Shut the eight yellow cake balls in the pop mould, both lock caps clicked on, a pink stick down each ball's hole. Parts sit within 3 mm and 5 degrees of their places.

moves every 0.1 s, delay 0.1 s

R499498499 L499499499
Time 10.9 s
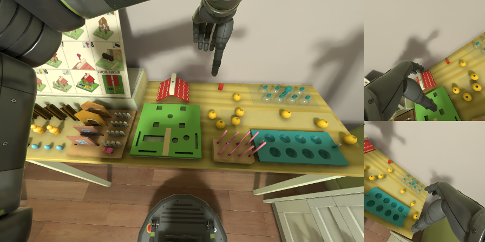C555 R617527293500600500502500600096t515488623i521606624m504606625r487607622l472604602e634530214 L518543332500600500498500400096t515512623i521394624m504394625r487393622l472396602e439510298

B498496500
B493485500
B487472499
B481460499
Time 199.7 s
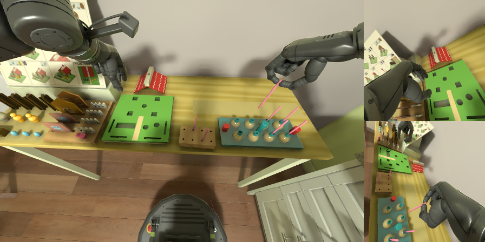C555 R562560318492599507427489567000t517536606i519553607m507544567r490541560l479540555e632545248 L452560328500600500519500402032t515477624i524430625m507430625r490460566l479461559e382522275

R501528499
R499516499t501503499
R499506499
hold
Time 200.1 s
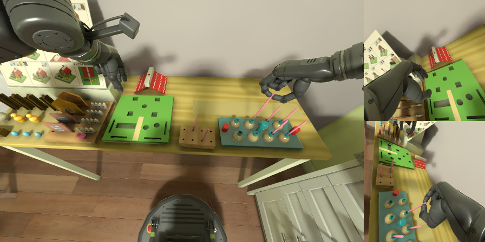C555 R563566318492599507427489567000t518537606i519553607m507544567r490541560l479540555e633547244 L452560329500600500519500402032t515477624i524430625m507430625r490460566l479461559e383522276

hold
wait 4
R498498500
hold
hold
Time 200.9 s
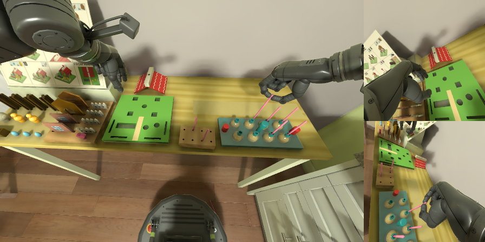C555 R562566318492599507427489567000t518537606i519553607m507544567r490541560l479540555e633547245 L452560329500600500519500402032t515477624i524430625m507430625r490460566l479461559e383522276

hold
R499503499499500499500
R499507499499500498500
R499510499
R499510499
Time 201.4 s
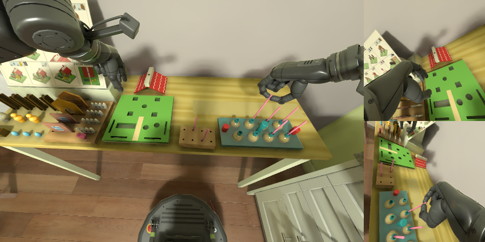C555 R562568318493600506427491568000t518537606i519553607m507544567r490541560l479540555e633547245 L452560329500600500519500402032t515477624i524430625m507430625r490460566l479461559e383522276

R500512499
R500514499
R500511499
hold
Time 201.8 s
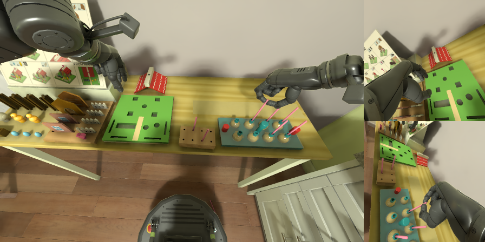C555 R562573318494600506427491567000t518537606i519553607m507544567r490541560l479540555e633548244 L452560329500600500519500402032t515477624i524430625m507430625r490460566l479461559e383522276

hold
hold
R499502499t500503499i500497499
R500505499t501505498i501496498m500500498r500501498l500501498
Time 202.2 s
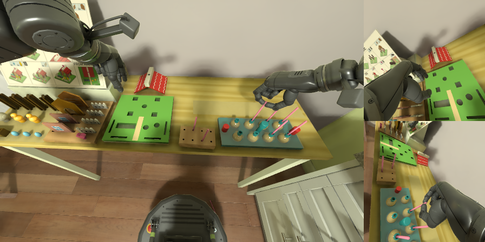C555 R562574318494600506427491568000t518537606i519553608m507544567r490541560l479540555e633548244 L452560329500600500519500402032t515477624i524430625m507430625r490460566l479461559e383522276

R500509499i501495498m500500497r500501497
R500510499l500501498
R499513499m500501497r500501498l500501498
R499514499r500501498
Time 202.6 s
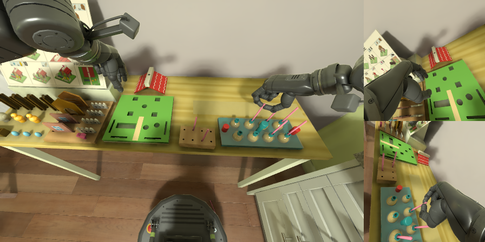C555 R562577319493600506427491568000t518537606i519553607m507544564r490542557l478541552e633549243 L452560329500600500519500402032t515477624i524430625m507430625r490460566l479461559e383522276

R500510499
R500505499
hold
hold
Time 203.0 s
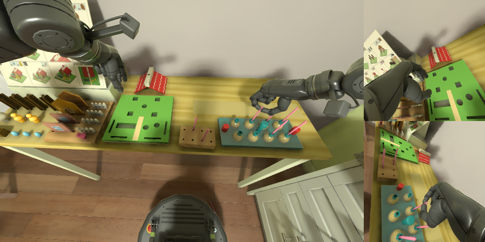C555 R562580318494600506427491568000t518537606i519553608m507545563r490543556l478542551e633549242 L452560329500600500519500402032t515477624i524430625m507430625r490460566l479461559e383522276

R499499499t500503499i500496498
Rt500501499i500499499
R500498499t500499500i500501500
R500498499t500499500
R500497499t500498500i500502500
R499496499t500497501i500503500
R499492499500499500500t500494501i499507500m500499502r500499501l500499501
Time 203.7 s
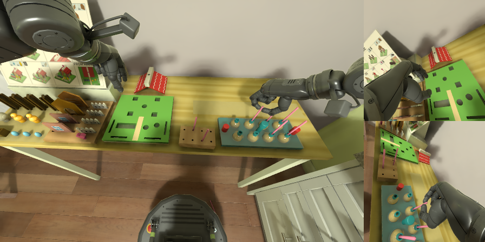C555 R562579318494600506427491568000t518535606i519555608m507545563r490543556l478542551e633549242 L452560329500600500519500402032t515477624i524430625m507430625r490460566l479461559e383522276

R498486499500498500500t500496500i499507500m500499505r500499504l500500503
R493476498501496500500t500499500m500498507l500499504
R484469496502494500500m499499507r500499507l501498506
R469474493502491501500m499500506e493497523
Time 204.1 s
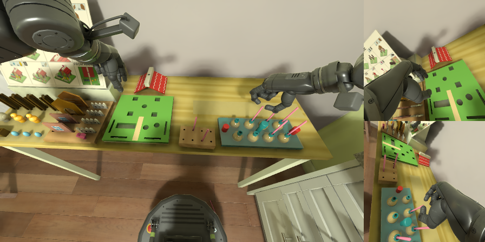C555 R560572318493600507424490564006t518532606i518562608m507543570r490541561l478541555e632549246 L452560329500600500519500402032t515477624i524430625m507430625r490460566l479461559e383522276

R456485490503489501500r500499505l500500502e491498527
R447495488503488501500r500500502l500500502e487500533
R443498487503489501500i500499500m500500501e483501537
R442499487502489501500m500500501r500500501e479502541
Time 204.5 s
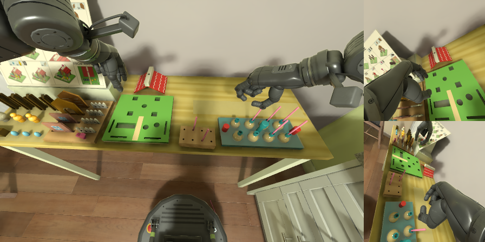C555 R541568314491599509415487552006t518532606i518562608m506544573r490541565l478540559e628548257 L452559328500600500519500402032t515477624i524430625m507430625r490460566l479461559e383522275

R442499487502490501500e477501541
R444499487502490501500
R446500488503491501500
R455505490503492501500
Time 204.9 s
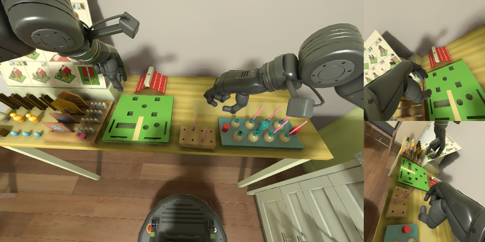C555 R520568310489599511409485540006t518532606i518562608m506543574r490540566l478540559e618548273 L452560328500600500519500402032t515477624i524430625m507430625r490460566l479461559e383522275

R465511491502493501500
R480515494
R491513496
R498509498
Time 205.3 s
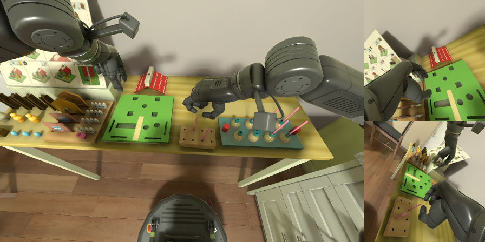C555 R510573307488599512407484534006t518532606i518562608m506543574r490540566l478540559e612551279 L452560328500600500519500402032t515477624i524430625m507430625r490460566l479461559e383522275

hold
hold
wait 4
R502499500
hold
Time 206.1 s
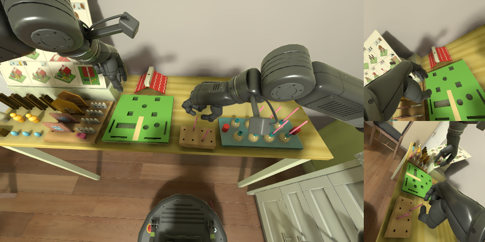C555 R510574307487599512407484534006t518532606i518562608m506543574r490540566l478540559e612552279 L452560328500600500519500402032t515477624i524430625m507430625r490460566l479461559e383522275

hold
hold
R498503500
R496507502
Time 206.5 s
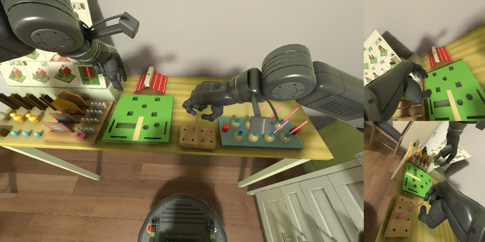C555 R510575308487599512407484534006t518532606i518562608m506543574r490540566l478540559e613552279 L452560328500600500519500402032t515477624i524430625m507430625r490460566l479461559e383522275

R496512502
R497513502t500502500i500497500
R499511500t500505500i501495500
R500506499i501495500
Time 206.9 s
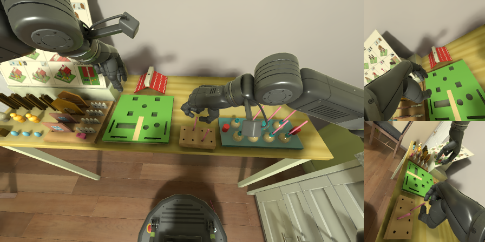C555 R509579309487599512407484534003t518534607i518560608m506543574r490540566l478540559e612555280 L452560328500600500519500402032t515477624i524430625m507430625r490460566l479461559e383522275

Ri501494500
Ri500495500
Rt500501500i500495500
Rt500498499i500499499
